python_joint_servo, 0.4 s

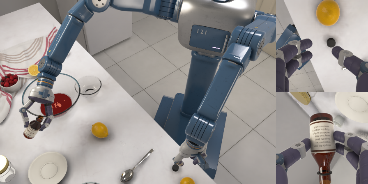R joints 126 45 69 -99 28 -78, 755 -520 1069, 90 15 -40, -39 69 -61, 33, tips 0 -25 145, 12 25 146, -12 27 147. L joints 118 -18 51 11 -67 141, 664 47 999, -4 -3 -100, 63 -77 0, 33, tips 0 25 145, 12 -24 147, -12 -24 147. Torso joints 771. Camera 1126 28 1887, -61 -23 -76, -34 94 0
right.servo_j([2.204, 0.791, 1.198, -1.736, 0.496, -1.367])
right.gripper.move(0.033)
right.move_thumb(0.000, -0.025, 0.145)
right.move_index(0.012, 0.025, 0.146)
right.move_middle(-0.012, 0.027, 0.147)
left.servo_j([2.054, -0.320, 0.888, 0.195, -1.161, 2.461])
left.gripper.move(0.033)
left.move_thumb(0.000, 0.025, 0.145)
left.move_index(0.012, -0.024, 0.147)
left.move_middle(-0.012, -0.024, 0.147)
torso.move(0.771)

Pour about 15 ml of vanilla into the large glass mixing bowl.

right.servo_j([2.118, 0.612, 1.158, -1.504, 0.368, -1.127])
right.gripper.move(0.019)
right.move_thumb(0.000, 0.001, 0.135)
right.move_index(0.012, 0.005, 0.139)
right.move_middle(-0.012, 0.005, 0.140)
left.servo_j([2.056, -0.320, 0.891, 0.195, -1.161, 2.461])
left.gripper.move(0.032)
left.move_thumb(0.000, 0.025, 0.146)
left.move_middle(-0.012, -0.025, 0.146)
